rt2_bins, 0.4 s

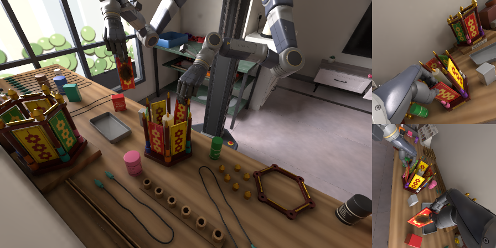R 529 -246 1052, 0 0 -100, 70 71 0, 0, tips 15 39 123, 23 50 125, 6 51 125, -10 43 56, -22 42 51. L 537 32 952, 24 -6 -97, -97 3 -25, 0, tips 15 -40 123, 23 -52 124, 6 -51 125, -10 -43 56, -22 -42 51. Base. Camera 1035 294 1307, -69 -34 -64, -47 88 4

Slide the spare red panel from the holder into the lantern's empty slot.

0 128 128 128 128 128 128 255 128 128 128 128 128 128 128 128 128 128 128 128 128 128 128 137 122 124 138 144 128 255 128 128 128 128 128 128 128 128 128 128 128 128 128 128 128 128 128 128
